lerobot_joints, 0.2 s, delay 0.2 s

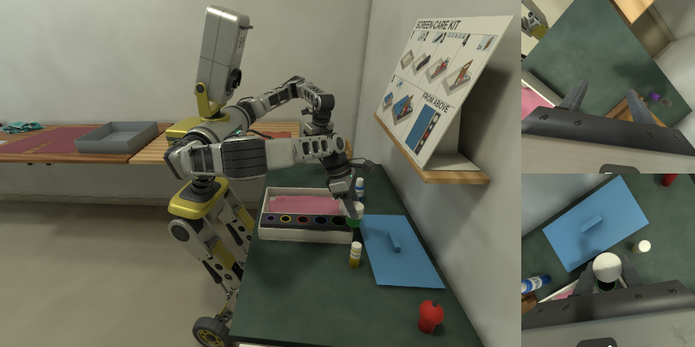R joints 113 29 -114 100 -98 69 -101, 527 -118 138, 42 -5 -90, -11 -99 0, 43. L joints 112 55 -104 117 -73 103 16, 346 254 155, -18 18 -97, 70 71 0, 70. Torso joints 343. Base. Camera 499 -783 619, -32 81 -49, 94 33 -6
{"right_j1.pos": 112.8, "right_j2.pos": 29.3, "right_j3.pos": -113.5, "right_j4.pos": 100.1, "right_j5.pos": -97.7, "right_j6.pos": 68.9, "right_j7.pos": -101.3, "right_grip.pos": 39, "left_j1.pos": 112.0, "left_j2.pos": 55.5, "left_j3.pos": -104.0, "left_j4.pos": 117.4, "left_j5.pos": -73.3, "left_j6.pos": 102.6, "left_j7.pos": 15.8, "left_grip.pos": 64, "t1.pos": 342.6, "forward.pos": 0.0, "left.pos": 0.0, "turn_left.pos": 0.0}

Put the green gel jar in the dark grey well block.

{"right_j1.pos": 115.1, "right_j2.pos": 28.4, "right_j3.pos": -113.5, "right_j4.pos": 108.6, "right_j5.pos": -97.9, "right_j6.pos": 69.2, "right_j7.pos": -94.9, "right_grip.pos": 30, "left_j1.pos": 112.0, "left_j2.pos": 55.5, "left_j3.pos": -104.0, "left_j4.pos": 117.4, "left_j5.pos": -73.4, "left_j6.pos": 102.6, "left_j7.pos": 15.8, "left_grip.pos": 64, "t1.pos": 342.7, "forward.pos": 0.0, "left.pos": 0.0, "turn_left.pos": 0.0}
